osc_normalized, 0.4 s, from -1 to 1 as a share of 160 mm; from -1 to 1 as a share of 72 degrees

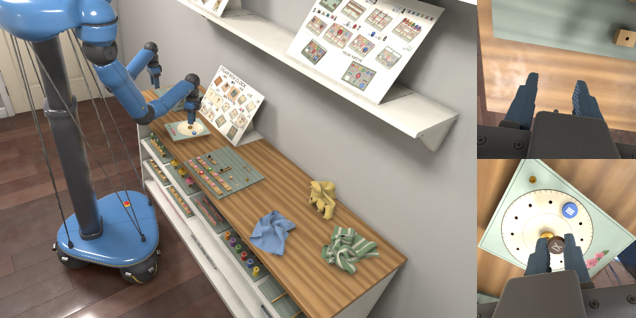R 466 57 893, 0 -1 -100, -57 -82 1, 20. L 336 472 904, 6 4 -100, 25 -97 -3, 44. Base. Camera 117 -1449 1862, 31 73 -61, 94 -32 10

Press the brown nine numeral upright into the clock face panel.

[-0.063, 0.437, -0.132, -0.003, 0.002, -0.018, 0.99, 0.000, 0.000, 0.000, 0.000, 0.000, 0.000, 0.06, 0.000, 0.000, 0.000]
